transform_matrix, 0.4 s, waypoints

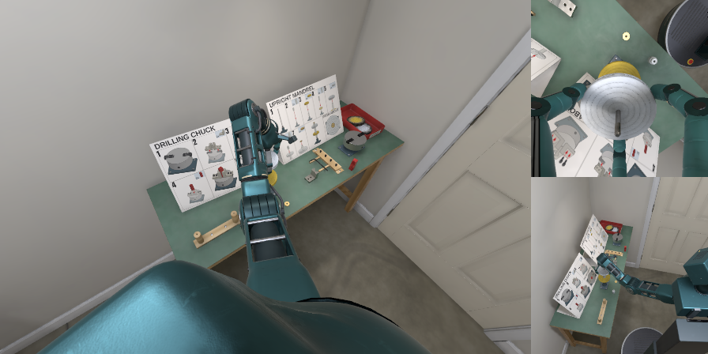R 450 443 235, 1 1 -100, -100 0 -1, 92, tips 0 -56 153, 46 27 153, -46 27 152. Base. Head 46 52. Camera 82 54 825, 42 44 -79, 72 -69 0
matrix: -0.004 -1.000 0.010 0.450 -1.000 0.004 0.007 0.443 -0.007 -0.010 -1.000 0.235; gripper: 0.092; thumb: 0.000 -0.056 0.153; index: 0.046 0.027 0.153; middle: -0.046 0.027 0.152
base: 0.000 0.000 0.000
head: 0.806 0.913

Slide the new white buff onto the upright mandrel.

matrix: -0.004 -1.000 0.012 0.450 -1.000 0.004 0.009 0.443 -0.009 -0.012 -1.000 0.226; gripper: 0.077; thumb: 0.000 -0.054 0.153; index: 0.041 0.025 0.153; middle: -0.041 0.025 0.152
